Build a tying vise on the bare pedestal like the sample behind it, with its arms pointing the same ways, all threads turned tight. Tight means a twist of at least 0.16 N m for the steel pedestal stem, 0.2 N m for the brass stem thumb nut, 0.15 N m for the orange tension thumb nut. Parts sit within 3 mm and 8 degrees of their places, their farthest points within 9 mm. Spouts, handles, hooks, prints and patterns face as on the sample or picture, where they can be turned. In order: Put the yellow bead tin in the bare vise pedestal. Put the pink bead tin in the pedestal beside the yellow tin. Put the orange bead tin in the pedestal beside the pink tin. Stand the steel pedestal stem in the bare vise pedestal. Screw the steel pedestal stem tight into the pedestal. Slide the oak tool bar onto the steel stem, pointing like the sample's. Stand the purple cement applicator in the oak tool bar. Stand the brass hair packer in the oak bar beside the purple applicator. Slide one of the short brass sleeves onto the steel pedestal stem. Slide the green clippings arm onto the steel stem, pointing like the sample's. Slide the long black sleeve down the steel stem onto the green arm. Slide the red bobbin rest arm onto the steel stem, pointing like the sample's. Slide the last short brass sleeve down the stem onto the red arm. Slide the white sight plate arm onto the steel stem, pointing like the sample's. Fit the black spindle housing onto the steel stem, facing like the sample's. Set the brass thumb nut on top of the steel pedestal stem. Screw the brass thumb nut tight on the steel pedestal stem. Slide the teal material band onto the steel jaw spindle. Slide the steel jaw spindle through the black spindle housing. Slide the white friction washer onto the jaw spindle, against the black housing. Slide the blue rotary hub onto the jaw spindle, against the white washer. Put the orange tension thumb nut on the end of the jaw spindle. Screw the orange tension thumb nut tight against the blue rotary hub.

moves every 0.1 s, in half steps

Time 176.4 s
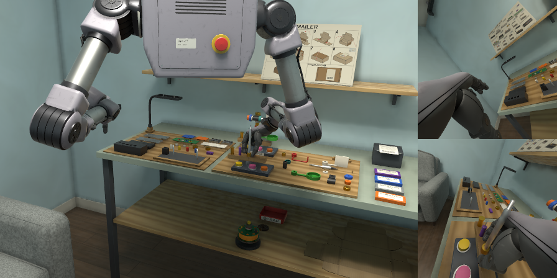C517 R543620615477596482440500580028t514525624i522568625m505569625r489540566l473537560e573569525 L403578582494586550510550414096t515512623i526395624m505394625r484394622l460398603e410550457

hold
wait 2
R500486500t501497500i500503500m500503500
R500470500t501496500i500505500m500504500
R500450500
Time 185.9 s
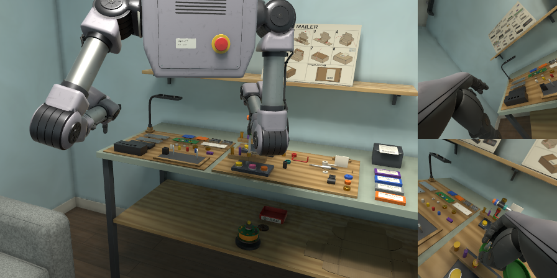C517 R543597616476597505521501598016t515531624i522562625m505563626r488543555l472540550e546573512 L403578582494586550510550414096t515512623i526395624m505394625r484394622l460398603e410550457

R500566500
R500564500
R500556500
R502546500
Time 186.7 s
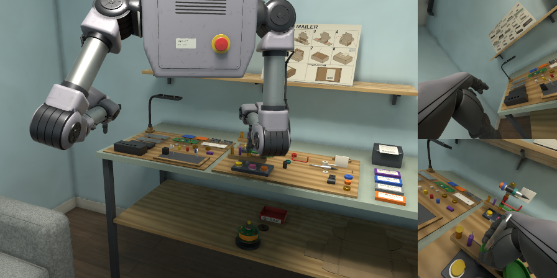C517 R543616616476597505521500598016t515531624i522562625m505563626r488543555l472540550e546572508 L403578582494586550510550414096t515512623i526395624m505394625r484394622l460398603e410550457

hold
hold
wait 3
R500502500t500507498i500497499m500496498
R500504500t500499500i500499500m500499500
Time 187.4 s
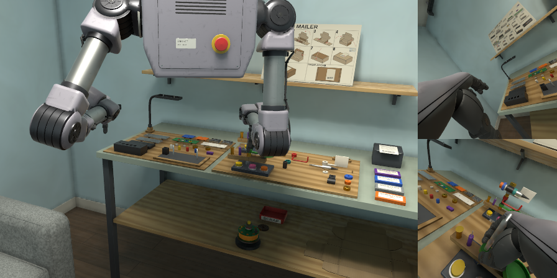C517 R543616616476597505521500598017t515530624i522562625m505563626r488543555l472540550e546572508 L403578582494586550510550414096t515512623i526395624m505394625r484394622l460398603e410550457

Ri500501500m500501500
Ri500501500
Rt500500499i500502500m500501500
Rt500499500m500501500
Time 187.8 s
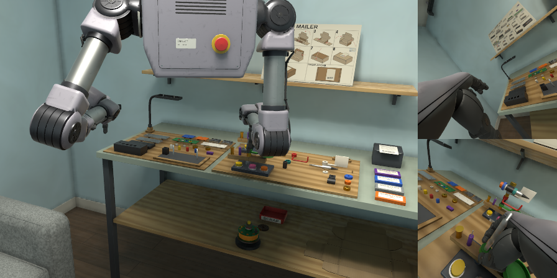C517 R543616616476597505521500598021t515528624i522564626m505564626r488543555l472540550e546572508 L403578582494586550510550414096t515512623i526395624m505394625r484394622l460398603e410550457

Rt500495500i500505500m500506500r500500501
Rt500493500i501507500m500508499r500498505l500499504
Rt500495500m500506499r500499505l501498506
Rm500502500r500499505l501498506
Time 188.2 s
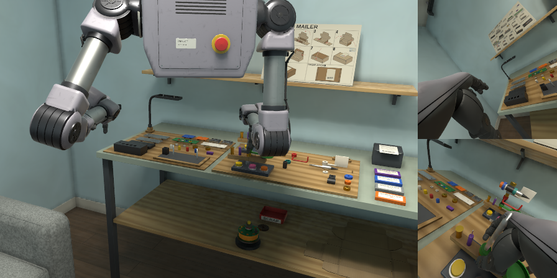C517 R543616616476597505521501598034t515522624i523570626m505572625r488542560l473538555e546572508 L403578582494586550510550414096t515512623i526395624m505394625r484394622l460398603e410550457

Rr500499505l500499504
Rr500499505l500499503
R502500500t500502500i500499500m500498500r500499504
R510492497l500500502
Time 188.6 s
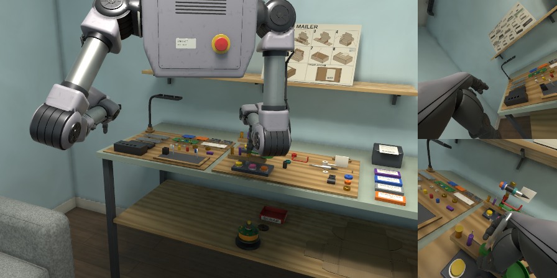C517 R543616616476597505521501598032t515523624i523570626m505570626r489540566l473537559e547572508 L403578582494586550510550414096t515512623i526395624m505394625r484394622l460398603e410550457

R523482495
R544476490
R563474487
R581476487500496500500
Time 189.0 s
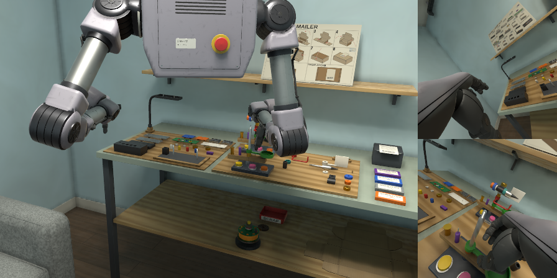C517 R553611614476597505521500598031t515524624i523570626m505570626r489540566l473538560e559571506 L403578582494586550510550414096t515512623i526395624m505394625r484394622l460398603e409550457

R593480489500492502500
R599492498501488504500
R600508506501488504500
R595532514501486504500
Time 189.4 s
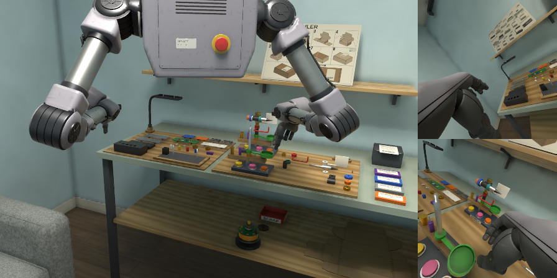C517 R573611614473596503513501599031t515524624i523570626m505570626r489540566l473538560e592557507 L403578582494586550510550414096t515512623i526395624m505394625r484394622l460398603e409550457

R580550520501488504500
R552558518502490502500
R525554512502492502500
R508534503
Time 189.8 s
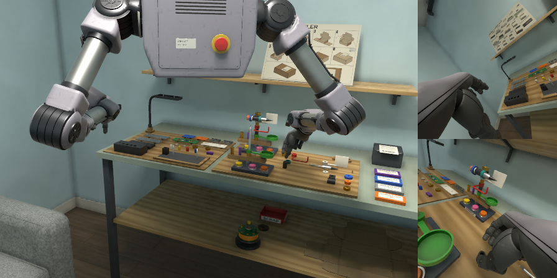C517 R583622617471596502506500600031t515524624i523570626m505570626r489540566l473538560e599553512 L403578582494586550510550414096t515512623i526395624m505394625r484394622l460398603e410550457

R502514500
hold
hold
hold
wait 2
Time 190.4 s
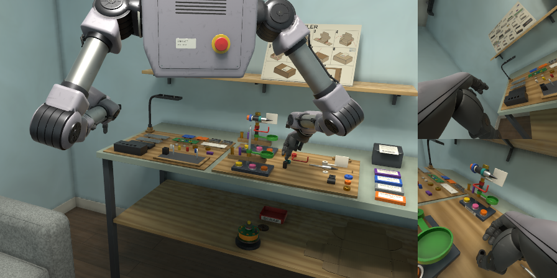C517 R583623617471596502506500600031t515524624i523570626m505570626r489540566l473538560e598554513 L403578582494586550510550414096t515512623i526395624m505394625r484394622l460398603e410550457

R498514498
R498528498
R498532498
R498526500
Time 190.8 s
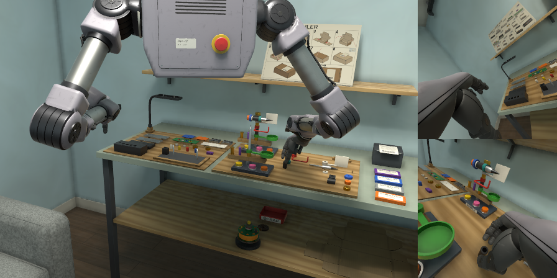C517 R583627616471596502506500600031t515524624i523570626m505570626r489540566l473538560e595556513 L403578582494586550510550414096t515512623i526395624m505394625r484394622l460398603e410550457

R500524500
R500522500
R500514500
hold
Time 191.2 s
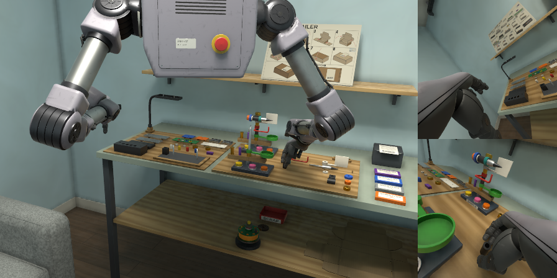C517 R583631616471596502506500600031t515524624i523570626m505570626r489540566l473538560e592558514 L403578582494586550510550414096t515512623i526395624m505394625r484394622l460398603e410550457

hold
hold
Rt500503500i500496500m500496500
Rt500505500i499494500m500494500
Rm500494500
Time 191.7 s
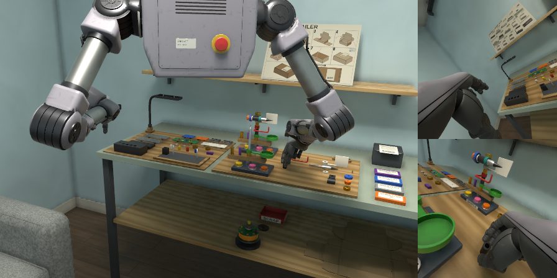C517 R583631616471596502506500600023t515527624i522565626m505565626r489540566l473538560e592558514 L403578582494586550510550414096t515512623i526395624m505394625r484394622l460398603e410550457

Rt500504500i499494500m500494500
Rt500504500i499494500m500494500
Rt500504500i499494500m500494500
Rt500504500i499494500m500494500
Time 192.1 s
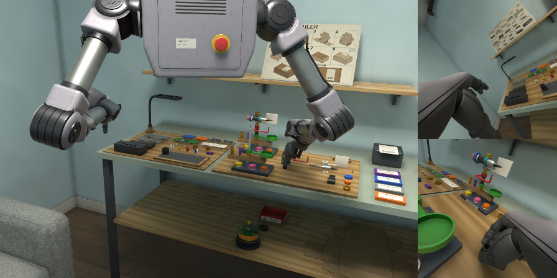C517 R583631616471596502506500600013t515531625i521559626m505559626r489540566l473538560e592558514 L403578582494586550510550414096t515512623i526395624m505394625r484394622l460398603e410550457

Rt499500500i499493500m500499500
Rt500505499i500498499m500498499l500500499
R500500500498498500500t501510497i500497498m500496497r500500498l500500498
Rt501511497r500500497l500500497
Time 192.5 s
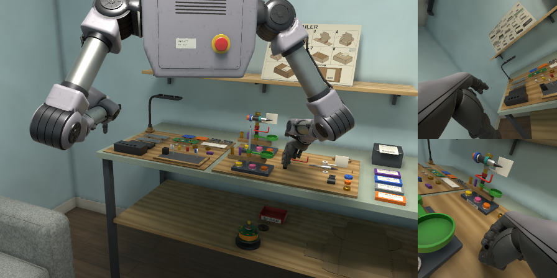C517 R583631616471596501505500600011t515531625i521558626m505558626r489540565l473538558e592558514 L403578582494586550510550414096t515512623i526395624m505394625r484394622l460398603e410550457

R500500500500500500500r500500497
Rt501508498i500496498m500495498r500500497l500500498
Rr500500497l500500498
Rr500500497l500500498
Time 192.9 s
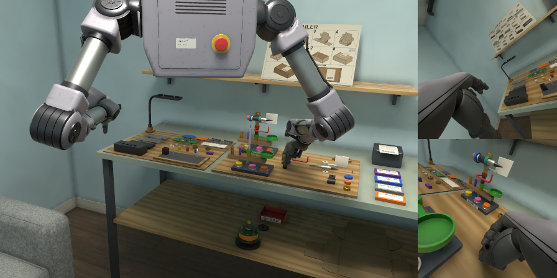C517 R583631616471596501505500600011t515532624i521558625m505558626r489540561l473538556e592558514 L403578582494586550510550414096t515512623i526395624m505394625r484394622l460398603e410550457

hold
Rr500501497l500501498
R500492500
R500478500
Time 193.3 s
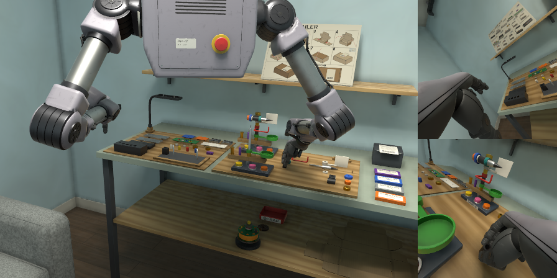C517 R582630616471596501505500600011t515532624i521558625m505558626r488541558l473539553e593558514 L403578582494586550510550414096t515512623i526395624m505394625r484394622l460398603e410550457

R502458500500498500500i500496499r500501499l500501498
R500436500500492500500
R494418501500484500500
R483406504500476500500t501510497r500501499l500501499
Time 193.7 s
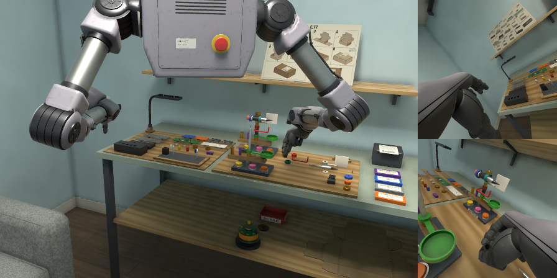C517 R582616616471596499497500600011t515532624i521558625m505558626r488542557l472539552e602551513 L403578582494586550510550414096t515512623i526395624m505394625r484394622l460398603e409550457

R469402502498472500500t501511497i500495499m500494498
R457406502498470500500t501512496i500494498m500494497
R445410502500468500500t501511497
R435416503500468500500
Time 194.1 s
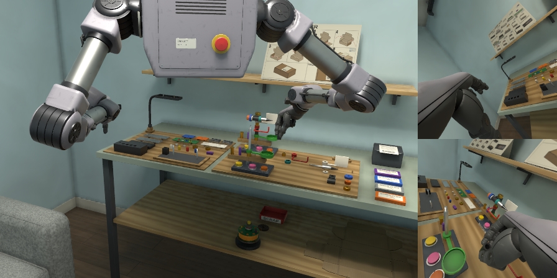C517 R572597616473596493476500597010t515532624i521558625m505558625r488543556l472540551e614538518 L403578582494586550510550414096t515512623i526395624m505394625r484394622l460398603e410550457

R427426502500470502500
R417432502500470502500
R413444502498468500500
R405454502498466500500
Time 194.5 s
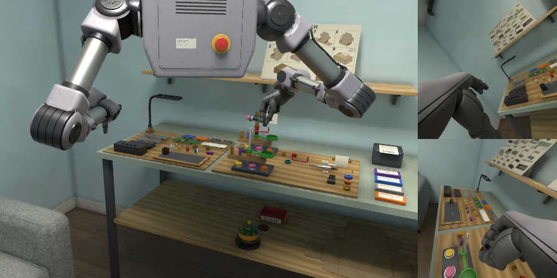C517 R555584616476596487455501589011t515532624i521557625m505558625r488543556l472540551e610543524 L403578582493586550510550414096t515512623i526395624m505394625r484394622l460398603e410550457

R415474502500468500500
R433494500500472500500
R460506500498480500500
hold
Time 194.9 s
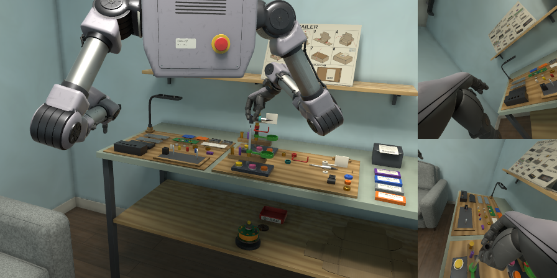C517 R543582616478596482440501580011t515532624i521557625m505558625r488543556l472540551e591560531 L403578582493586550510550414096t515512623i526395624m505394625r484394622l460398603e410550457

hold
hold
R500500500
hold
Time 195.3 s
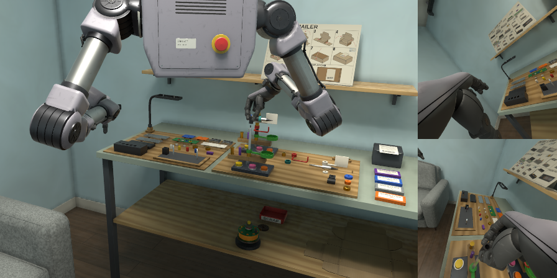C517 R543582616478596482440502580011t515532624i521557625m505558625r488543556l472540551e590560532 L403578582494586550510550414096t515512623i526395624m505394625r484394622l460398603e410550457

hold
hold
R498506498
R496512497502500500500
R496518497
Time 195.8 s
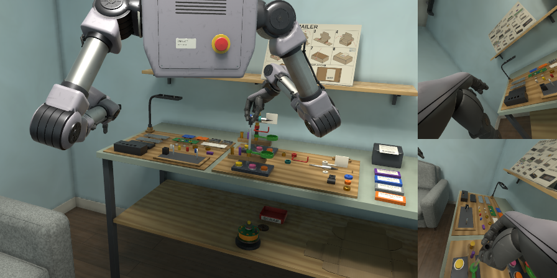C517 R542584616478596483440501580011t515532624i521557625m505558625r488543556l472540551e589561531 L403578582494586550510550414096t515512623i526395624m505394625r484394622l460398603e410550457

R498520498
R500522500
R500522500
R500526500
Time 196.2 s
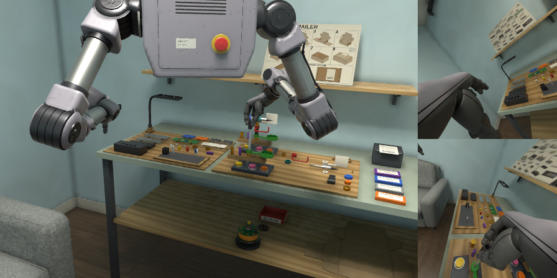C517 R542588616478596483440501580011t515532624i521557625m505558625r488543556l472540551e586563530 L403578582494586550510550414096t515512623i526395624m505394625r484394622l460398603e410550457

R502532500
R500544500
R500556500
R500562498
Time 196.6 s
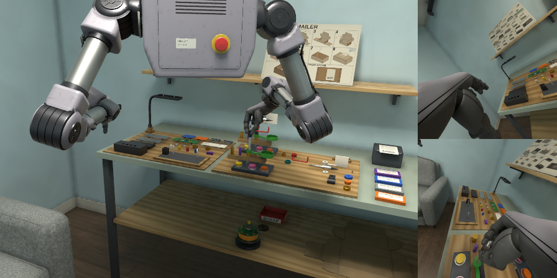C517 R543598616478596483440501580011t515532624i521557625m505558625r488543556l472540551e582565527 L403578582494586550510550414096t515512623i526395624m505394625r484394622l460398603e410550457

R500562498
R500552500
R500540500
R500528500
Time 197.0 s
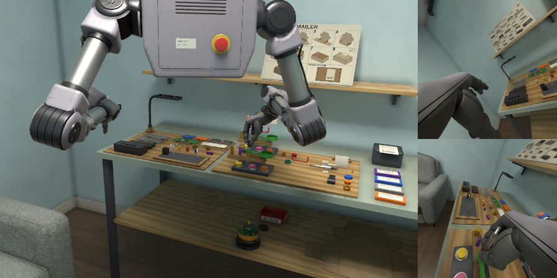C517 R543608616478596483440501580011t515532624i521557625m505558625r488543556l472540551e577567526 L403578582494586550510550414096t515512623i526395624m505394625r484394622l460398603e410550457

R500520500t500512496m500495498
hold
R498502500
hold
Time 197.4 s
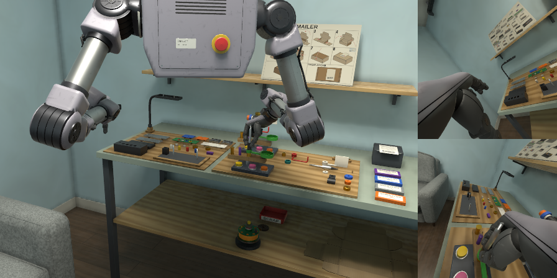C517 R542610616478596483440501580011t515532624i521557625m505558625r488543556l472540551e576568525 L403578582494586550510550414096t515512623i526395624m505394625r484394622l460398603e410550457

hold
R500500500
Rt501509498i500496499m500496499
Rt500503500i500499500m500499500
R500502500t500499500i500501500m500500499
Rm500500499
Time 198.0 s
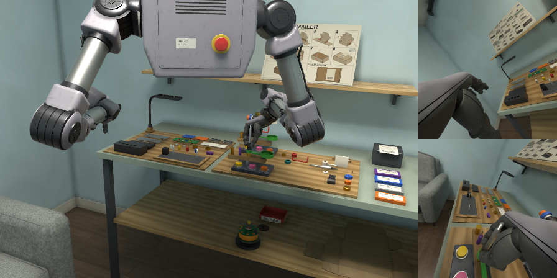C517 R543610616478596483440501580013t514531625i521558626m505559626r488543556l472540551e576568525 L403578582494586550510550414096t515512623i526395624m505394625r484394622l460398603e410550457

Ri500501500m500501500
Rt500499500i500501500m500501500
Rt500497500i500503500m500503500
Rt500493500i501508500m500509500r500499503l500499502
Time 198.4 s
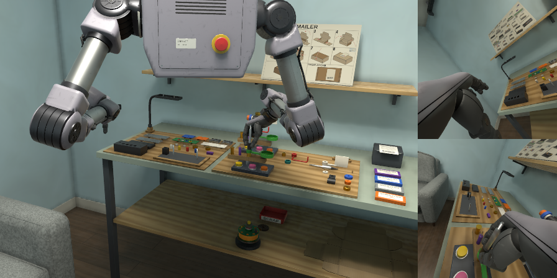C517 R543611616478596483440501580016t514529624i522560625m505561625r488543556l472540551e575568525 L403578582494586550510550414096t515512623i526395624m505394625r484394622l460398603e410550457

Ri501508500m500508500r500498506l500499504
Rt501497500r500498507l500499504
Rt501501500i500503500r500499505l500499505
Rr500499504l500499504
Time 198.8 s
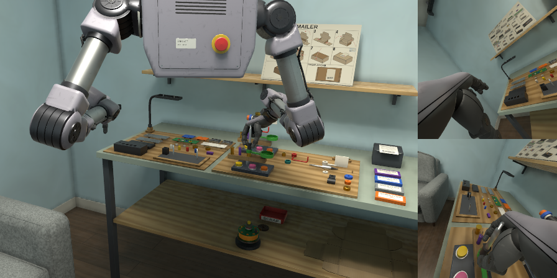C517 R542611616478596483440501580029t515524624i522568625m505568625r489540563l473539556e575568525 L403578582494586550510550414096t515512623i526395624m505394625r484394622l460398603e410550457

Rl500499503
R500498500t500499500i500502500m500502500l500499502
R500484500t500496500i500504500m500504500
R504468501
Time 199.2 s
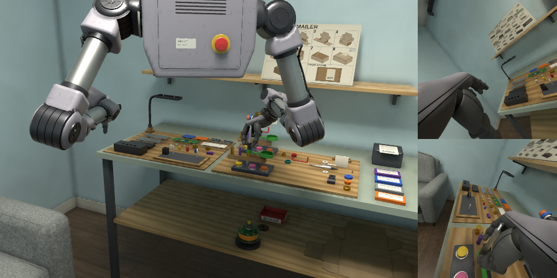C517 R542609616478596483440501580031t515524624i523570625m505570625r489540566l473538559e576568526 L403578582494586550510550414096t515512623i526395624m505394625r484394622l460398603e410550457

R517458510500502498500
R535456523503504496500i500501500
R561470539503506494500
R580488550503506494500
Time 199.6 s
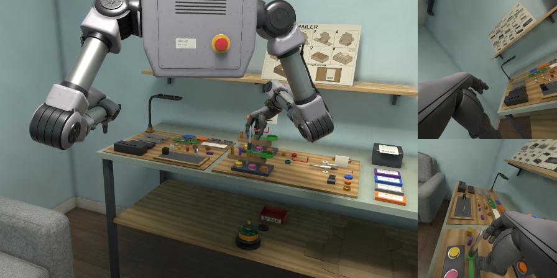C517 R549602620480597484442501581036t515521624i523572625m505572625r489540566l473537559e585564529 L403578582494586550510550414096t515512623i526395624m505394625r484394622l460398603e410550457

R591500558505506495500
R591506558505506495500
R591512558505508495500
R589518557505508495500
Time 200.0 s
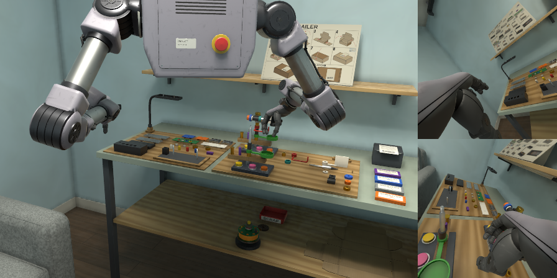C517 R568603632483598488446501584036t515521624i523572625m505572625r489540566l473537559e594556538 L403578582494586550510550414096t515512623i526395624m505394625r484394622l460398603e410550457

R589524557505506495500
R589528555503506494500
R585536553503506494500
R583546552505508493500
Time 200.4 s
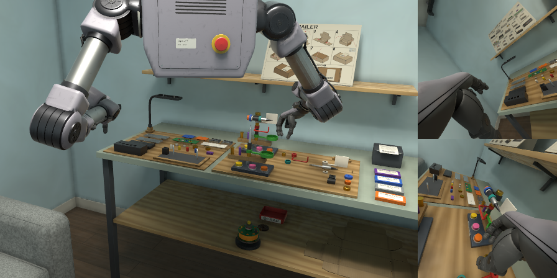C517 R587608644486599491449501586036t515521624i523572625m505572625r489540566l473537559e595553549 L403578582494586550510550414096t515512623i526395624m505394625r484394622l460398603e410550457

R574560549505508493500
R561570541505506493500
R541570526503504492500
R520562513503504494500
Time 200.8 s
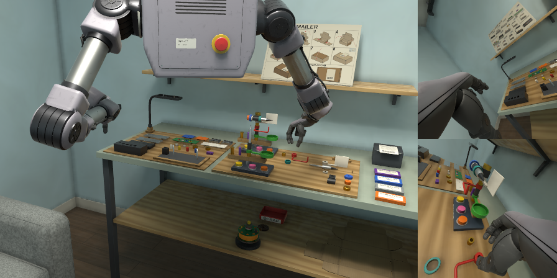C517 R600622653489599494453500588036t515521624i523572625m505572625r489540566l473537559e588550564 L403578582494586550510550414096t515512623i526395624m505394625r484394622l460398603e410550457

R506538503
R500514500
R502502500
hold
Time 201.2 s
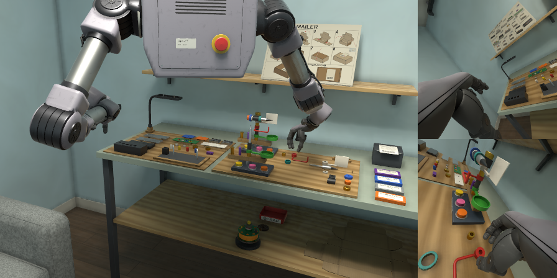C517 R601626653490599495454500589036t515521624i523572625m505572625r489540566l473537559e586549567 L403578582494586550510550414096t515512623i526395624m505394625r484394622l460398603e410550457

hold
hold
hold
R498512500
R498522500500502498500
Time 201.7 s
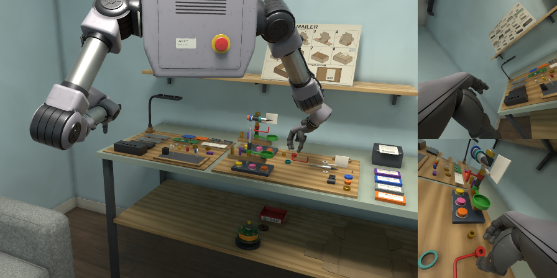C517 R601628653490599495455500589036t515521624i523572625m505572625r489540566l473537559e586549568 L403578582494586550510550414096t515512623i526395624m505394625r484394622l460398603e410550457

R498526500
R498522500
R500518502
R500518500
